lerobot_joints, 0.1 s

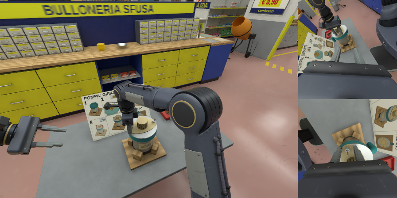R joints -31 40 -10 76 -13 73 126, 512 -41 228, 0 -1 -100, 99 -13 0, 40. L joints 32 10 16 94 36 85 44, 423 210 348, 8 -86 -51, -91 15 -40, 40. Torso joints 461. Camera 57 -21 740, 78 -21 -60, -26 -97 0
{"right_j1.pos": -31.4, "right_j2.pos": 40.4, "right_j3.pos": -9.7, "right_j4.pos": 75.5, "right_j5.pos": -12.9, "right_j6.pos": 73.2, "right_j7.pos": 125.9, "right_grip.pos": 36, "left_j1.pos": 32.5, "left_j2.pos": 10.4, "left_j3.pos": 15.6, "left_j4.pos": 94.0, "left_j5.pos": 36.2, "left_j6.pos": 84.6, "left_j7.pos": 43.8, "left_grip.pos": 37, "t1.pos": 461.0}

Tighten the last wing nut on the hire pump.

{"right_j1.pos": -31.2, "right_j2.pos": 40.6, "right_j3.pos": -9.6, "right_j4.pos": 74.7, "right_j5.pos": -12.8, "right_j6.pos": 73.9, "right_j7.pos": 125.5, "right_grip.pos": 36, "left_j1.pos": 32.5, "left_j2.pos": 10.4, "left_j3.pos": 15.6, "left_j4.pos": 94.0, "left_j5.pos": 36.2, "left_j6.pos": 84.6, "left_j7.pos": 43.8, "left_grip.pos": 37, "t1.pos": 461.0}
